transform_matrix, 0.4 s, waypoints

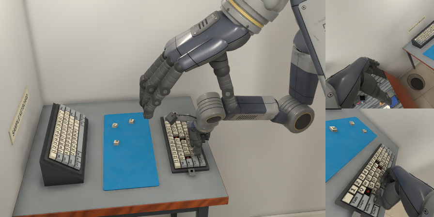R 391 -201 17, -1 8 -100, 12 -99 -8, 11, tips 17 29 107, 18 65 107, 6 44 74, -10 40 66, -21 39 60. L 454 275 474, 0 0 -100, -100 0 0, 96, tips 15 12 123, 21 -106 124, 4 -106 125, -13 -107 122, -28 -104 102. Base. Camera 498 743 750, -1 -85 -52, -100 1 0
right matrix: 0.993 0.120 -0.009 0.391 0.121 -0.990 0.076 -0.201 0.000 -0.076 -0.997 0.017; gripper: 0.011; thumb: 0.017 0.029 0.107; index: 0.018 0.065 0.107; middle: 0.006 0.044 0.074; ring: -0.010 0.040 0.066; little: -0.021 0.039 0.060
left matrix: 0.000 -1.000 -0.002 0.454 -1.000 0.000 -0.002 0.275 0.002 0.002 -1.000 0.474; gripper: 0.096; thumb: 0.015 0.012 0.123; index: 0.021 -0.106 0.124; middle: 0.004 -0.106 0.125; ring: -0.013 -0.107 0.122; little: -0.028 -0.104 0.102
base: 0.000 0.000 0.000

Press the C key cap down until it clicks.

right matrix: 0.992 0.123 -0.012 0.391 0.124 -0.989 0.078 -0.201 -0.002 -0.079 -0.997 0.010; gripper: 0.010; thumb: 0.018 0.028 0.107; index: 0.017 0.065 0.108
left matrix: 0.000 -1.000 -0.003 0.454 -1.000 0.000 -0.002 0.275 0.002 0.003 -1.000 0.475
